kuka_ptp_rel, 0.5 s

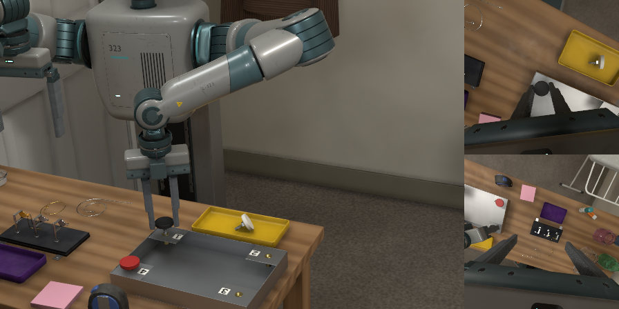R joints 116 19 -91 85 -66 100 -112, 602 -52 292, 0 0 -100, 0 -100 0, 128. L joints 115 38 -120 113 103 -70 89, 557 203 72, 0 0 -100, -37 93 0, 39. Torso joints 589. Camera 1881 756 904, -86 -26 -43, -26 96 -5

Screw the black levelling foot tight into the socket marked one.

L: PTP_REL {A1 -3.10, A2 1.33, A3 4.48, A4 0.11, A5 -1.84, A6 -3.13, A7 -58.91}
L: GRIP(37.0)
